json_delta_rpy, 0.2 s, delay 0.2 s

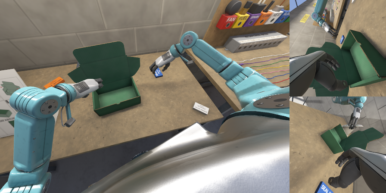R 522 -329 113, 31 -6 -95, 21 98 0, 47, tips 15 16 124, 21 77 125, 4 78 125. L 516 53 157, 60 5 -80, -23 96 -12, 47, tips 15 -16 124, 21 -78 125, 4 -78 125. Base. Head -28 56. Camera 150 -33 522, 49 -26 -83, -47 -88 0

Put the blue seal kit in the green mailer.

{"right": {"position": {"x": 11.2, "y": -9.0, "z": 1.0}, "grip": 0.53, "thumb": {"thumb_x": -0.1, "thumb_y": -3.1, "thumb_z": 0.0}, "index": {"index_x": 0.0, "index_y": 4.1, "index_z": 0.0}, "middle": {"middle_x": 0.4, "middle_y": 3.6, "middle_z": 0.4}}}
